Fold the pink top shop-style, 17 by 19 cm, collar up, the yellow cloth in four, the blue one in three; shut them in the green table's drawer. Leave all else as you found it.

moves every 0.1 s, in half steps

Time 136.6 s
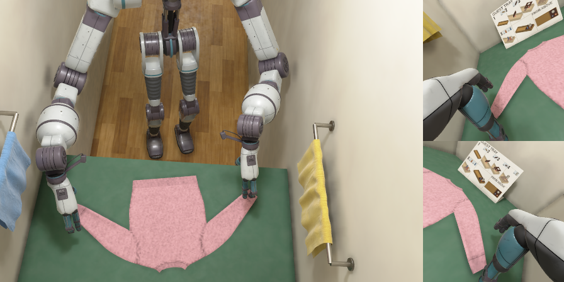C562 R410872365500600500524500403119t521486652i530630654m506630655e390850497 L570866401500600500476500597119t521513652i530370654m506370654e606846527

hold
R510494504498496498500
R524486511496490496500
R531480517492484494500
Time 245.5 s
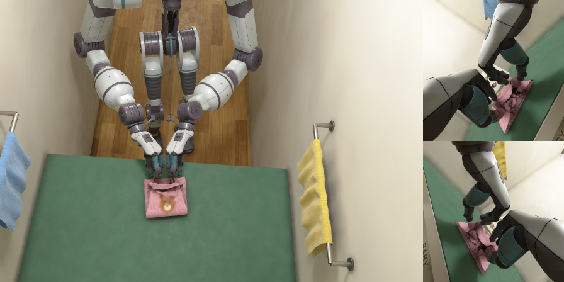C562 R480880410506575434558443442025t522535653i530580655m506580655e399864555 L504879412512575434541557572025t521465653i530420655m506419654e582865554

R499486518506500500500 L497486518506500500500
R497486514506500500500 L497488514506500500500
R496486508508502500500 L502488510508500502500
R494482500510502500500 L508482502510498504500
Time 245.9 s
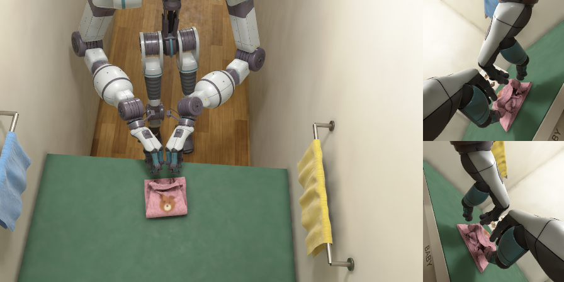C562 R479877413506578438558447438025t522535653i530580655m506580655e397863556 L504876415511578438540553575025t521465653i530420655m506419654e584864554

R492480496514504499500 L510480498512498504500t500499500
R488478494516504499500 L512482496514498505500
R488476494516504499500 L514480499516498505500
R486476491518506499500 L516476499518498505500
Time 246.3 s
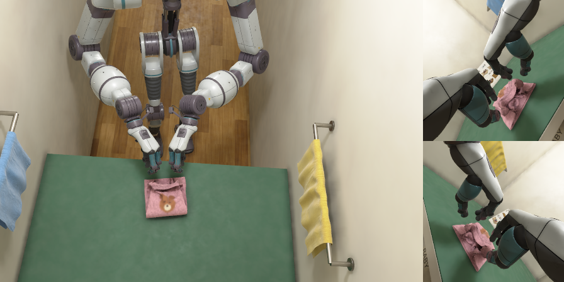C562 R477873412505584446556453432025t522535653i530580655m506580655e395862549 L507873415509584446537548580024t521464653i530420655m506419654e588862549

R486476491520506499500 L518476497520498507500e528480461
R484476489522506497500 L522476495520498507500
R481476485522508497500 L524478493522496507500
R479478483524508499500 L524480493524496507500
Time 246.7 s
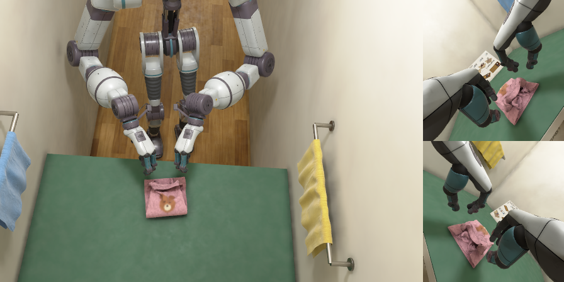C562 R473867410504592461551465421025t522535653i530580655m506580655e394862540 L512868415505592461533535588024t521464653i530420655m506419654e593858541

R479480479524508499500 L524480491522498507500
R481482471522510497500 L529482487522500507500
R481486463522510497500 L529484485522500505500
R484486459520508499500 L529484483520500505500
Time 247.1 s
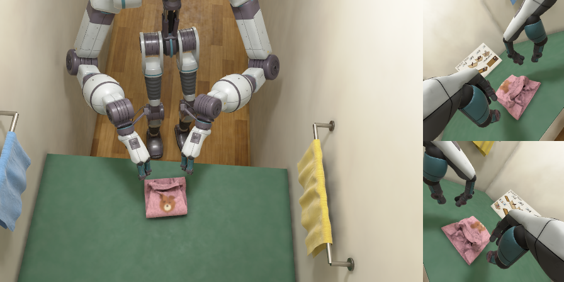C562 R469864404503597477545478413025t522535653i530580655m506580655e395862527 L518864413501597476531522592024t521464653i530420655m506419654e597854532

R484488459518506499500 L527490483520498505500
R486492461516506499500 L525494483518498505500
R488492461514508499500 L523492483514500503500
R489494464514506501500 L523494483514500503500
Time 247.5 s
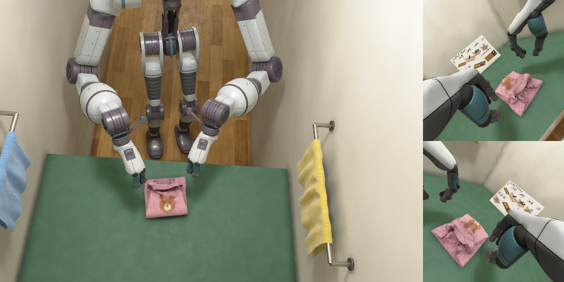C562 R466862397504599488540487409025t522535653i530580655m506580655e398860514 L522863410499599487530513594024t521464653i530420655m506419654e599850526

R491496472510504500500 L517494487510500502500
L508498494
hold
hold
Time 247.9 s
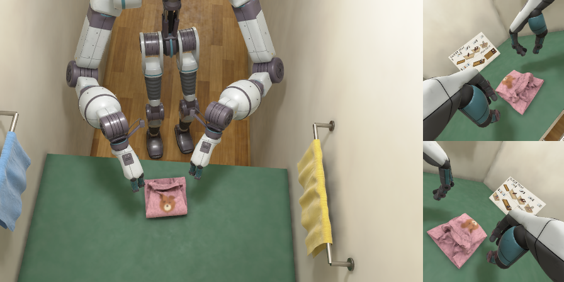C562 R465862393503600492539491408025t522535653i530580655m506580655e399859509 L524862409498600491530509595024t521464653i530420655m506419654e600848523

hold
hold
hold
R502502498
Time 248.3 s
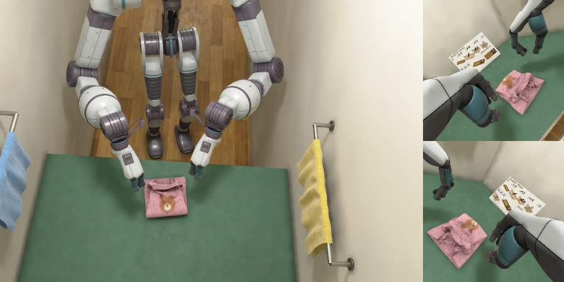C562 R465862393503600492539491408025t522535653i530580655m506580655e399859509 L525862409498600491530509595024t521464653i530420655m506419654e600848523

L500500500
hold
hold
R502504500t500497500i500504500m500504500 L496504498502498500500t500504500i500496500m500496500
R506508502502500500500t500493500i500507500m500507500 L492506496t500508500i500493500m500493500
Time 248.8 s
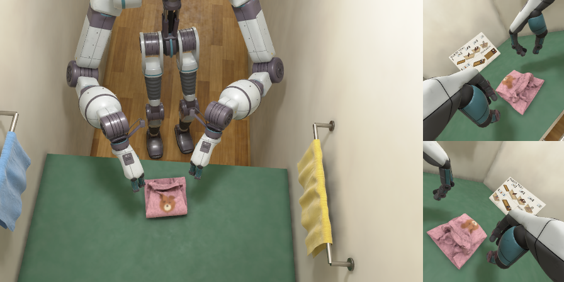C562 R465862393503600492539491408026t522535653i530581655m506581654e399859509 L524862409498600492529509595025t521465653i530419655m506419655e600848523

R508508502502498500500t500490500i500510500m500510500 L490508496t500510500i500490500m500490500
R508506502t500489500i500511500m500511500 L490508496t500511500i500489500m500489500
R508508504t500489500i500511500m500511500 L488508496502498500500t500511500i500489500m500489500
R510510504502498502500t500489500i500511500m500511500 L488508496t500512500i500489500m500489500
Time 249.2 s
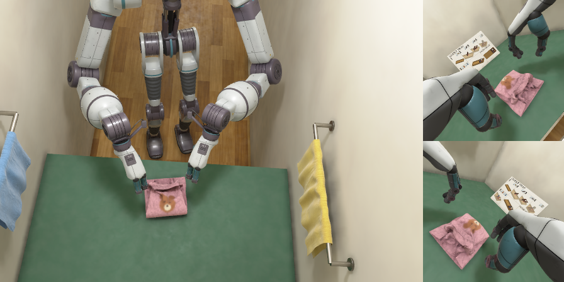C562 R467864394503600493540492409048t521524653i530592655m506593655e400859509 L522864408498600492529508595048t521476653i530407655m506407655e597849522

R510510502t500488500i500511500m500511500 L488510496502498500500t500512500i500489500m500489500
R512510502502498500500t500488500i500511500m500511500 L486512495t500512500i500489500m500489500
R512512504502498500500t500488500i500511500m500511500 L486512495502498498500t500511500i500489500m500489500
R512512504502498500500t500489500i500511500m500511500 L484510495t500511500i500489500m500489500
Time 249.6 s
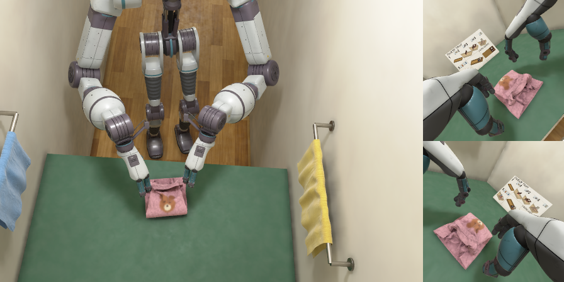C562 R469866395502600494541494409080t521508653i530608655m506608655e401860509 L519866407498600494527506596080t521492653i530392655m506392655e594850520

R512512504502498500500t500490500i500510500m500510500 L484510493502498500500t500510500i500490500m500490500
R514512505502498502500t500493500 L484514493502498500500
R516512505502498502500 L484514493502498500500
R514514505502498500500 L484512493502498498500
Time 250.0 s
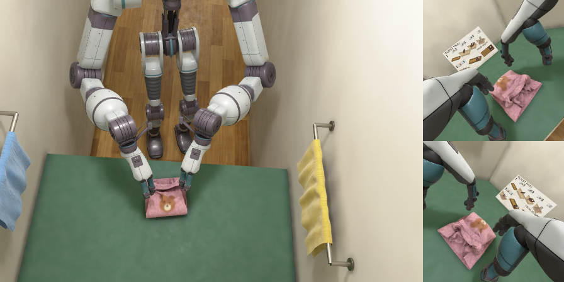C562 R472869396502600496543496410099t521498653i530618655m506618655e402860509 L516869405499600496526504596099t521502653i530382655m506382655e591851519

R514514505502498500500 L484512495502496498500
R514512505502498500500 L482512495
R512512504502498500500 L482514495502498500500
R512512504502498502500 L484512493
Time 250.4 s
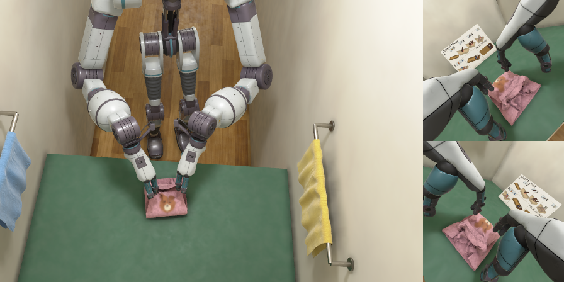C562 R475872397501600497544497410100t521498653i530618655m506618655e404861509 L512872404499600497524503597100t521502653i530382655m506382655e587852517

R512512504502498502500 L486512493502498500500
R512510502502498500500 L488510496
R510510502502498500500 L488510496
R510508504 L488510496502498498500
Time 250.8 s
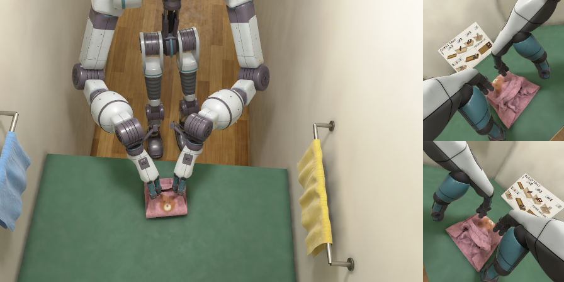C562 R478874398500600499545499411100t521498653i530618655m506618655e405861509 L509874403499600498523502597100t521502653i530382655m506382655e584852516

R510508504502498500500 L488508496
R508508502 L490506496500498500500
R508508502 L490508498500498500500
R508508502500498500500 L490508498
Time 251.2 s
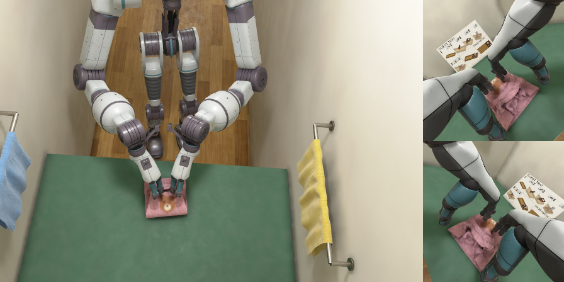C562 R479876398500600500546500411100t521498653i530618655m506618655e406861509 L507876402500600499521501598100t521502653i530382655m506382655e581853515

hold
R500502500
hold
hold
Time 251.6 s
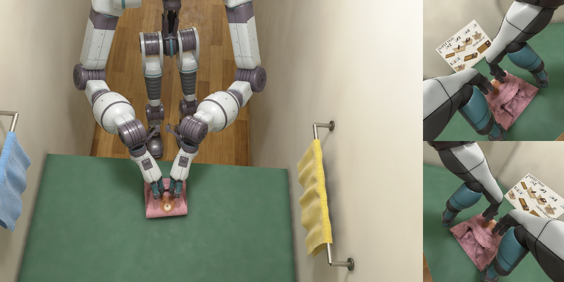C562 R480877399500600500547500412100t521498653i530618655m506618655e406861509 L506876402500600499521501598100t521502653i530382655m506382655e581853514

hold
hold
R500498500
R500498502 L500500502
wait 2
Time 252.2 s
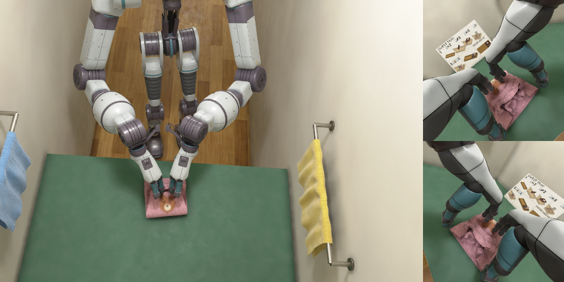C562 R480876399500600500547500412100t521498653i530618655m506618655e406861509 L506876402500600499521501598100t521502653i530382655m506382655e581853514

hold
R500510500 L500510500e504498498
R500520500 L500520500
R500524500 L500524500
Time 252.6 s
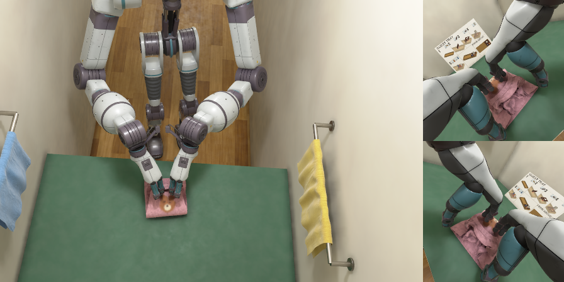C562 R480879399500600500547500412100t521498653i530618655m506618655e406862510 L506879402500600500521500598100t521502653i530382655m506382655e581853515

R500520500 L500520500
R500518502 L500518502
R500518502 L500518502
R500514502 L500514502
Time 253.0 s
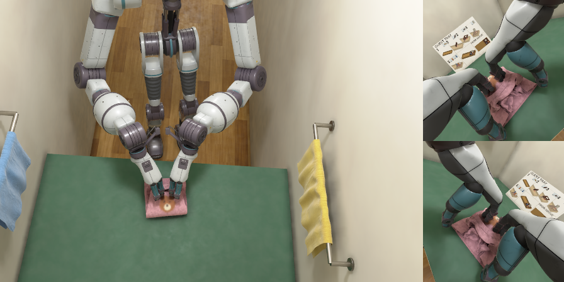C562 R480883399500600500547500412100t521498653i530618655m506618655e406862512 L506883403500600500521500598100t521502653i530382655m506382655e581854516

R500512502 L500512502
R500508506 L500508506
R498504512 L498502510
R497500520 L497500518
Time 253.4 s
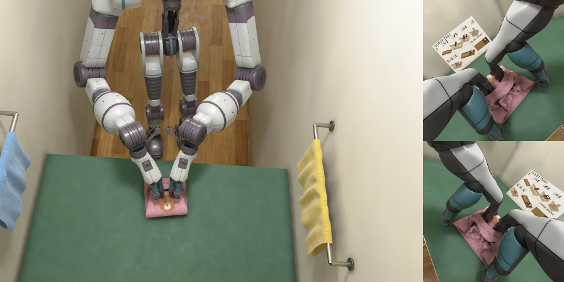C562 R480885401500600500547500412100t521498653i530618655m506618655e405863513 L506884404500600499521501598100t521502653i530382655m506382655e581855518

R497500526 L497500526
R497500528 L497502530
R495498528 L497498528
R495494526 L497494526502500500500
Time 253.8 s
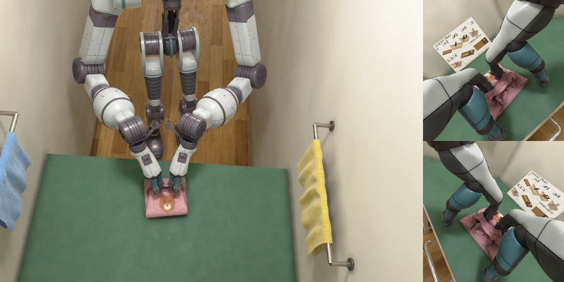C562 R479884407500600499547499412100t521498653i530618655m506618655e403863518 L505884410500600499521501598100t521502653i530382655m506382655e582856522

R497490524 L497490526
R497492526 L497492526
R497492526 L495494526
R497496528 L495496528
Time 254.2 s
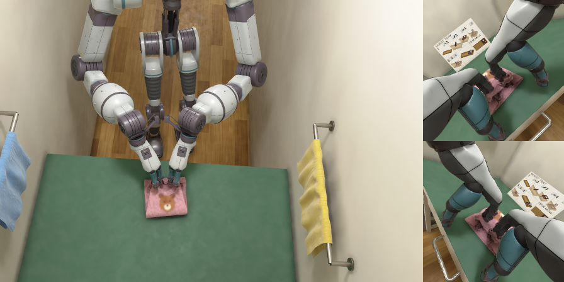C562 R478883412500600500547499412100t521498653i530618655m506618655e401863522 L505883415500600500521500598100t521502653i530382655m506382655e583857525

R495500528 L495498528
R495502530e497504526 L497502530
R497500528e499504526 L497502528
R497506528 L497508526
